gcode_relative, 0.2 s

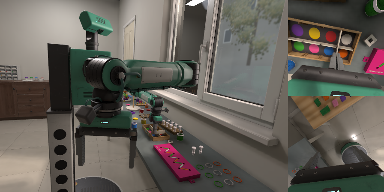R 79 -683 263, 1 -1 -100, -95 32 -1, 110. L 472 -67 45, 0 0 -100, 2 -100 0, 2. Base. Camera 42 -1041 494, 32 93 -19, 95 -31 6

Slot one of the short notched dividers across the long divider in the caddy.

T2 G91 G1 X0.6 Y0.2 Z-9.2 A-0.6 B0.1 C0.0 S0.0
